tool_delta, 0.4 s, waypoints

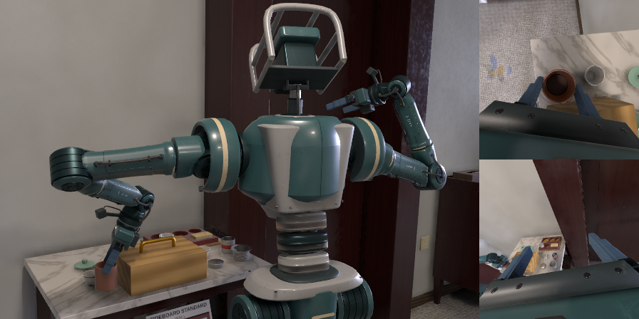R 333 45 1545, -74 35 57, 63 10 77, 110. L -363 487 1234, -43 89 -13, -26 1 97, 60. Base. Camera 582, 0 14 99, 100 -2 0

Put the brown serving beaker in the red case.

R500500500 L527542396488500523495 B500500500
